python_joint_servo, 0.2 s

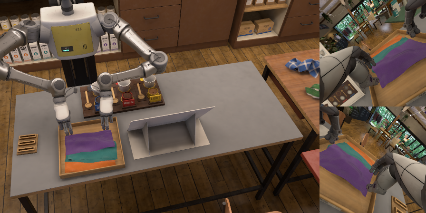R joints 97 52 -112 124 33 -65 115, 646 -97 911, 15 0 -99, 99 1 15, 39, tips 14 24 134, 25 78 135, 7 78 136, -11 43 71. L joints 63 48 -68 121 29 -80 80, 656 93 912, 16 -2 -99, -98 13 -16, 39, tips 14 -23 134, 26 -78 135, 7 -78 135, -11 -43 71. Torso joints 650. Base. Camera 1749 44 2231, -64 20 -74, 26 96 3
right.servo_j([1.700, 0.909, -1.953, 2.156, 0.584, -1.131, 2.016])
right.gripper.move(0.039)
right.move_thumb(0.014, 0.024, 0.134)
right.move_index(0.025, 0.078, 0.135)
right.move_middle(0.007, 0.078, 0.136)
right.move_ring(-0.011, 0.043, 0.071)
left.servo_j([1.092, 0.846, -1.195, 2.112, 0.507, -1.389, 1.396])
left.gripper.move(0.039)
left.move_thumb(0.014, -0.023, 0.134)
left.move_index(0.026, -0.078, 0.135)
left.move_middle(0.007, -0.078, 0.135)
left.move_ring(-0.011, -0.043, 0.071)
torso.move(0.650)
base.move(0.000, 0.000, 0.000)

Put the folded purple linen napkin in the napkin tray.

right.servo_j([1.739, 0.905, -1.938, 2.117, 0.696, -1.086, 1.950])
right.gripper.move(0.038)
right.move_thumb(0.015, 0.023, 0.134)
right.move_index(0.026, 0.079, 0.135)
left.servo_j([1.125, 0.857, -1.170, 2.096, 0.597, -1.395, 1.364])
left.move_index(0.026, -0.079, 0.136)
left.move_middle(0.007, -0.078, 0.136)
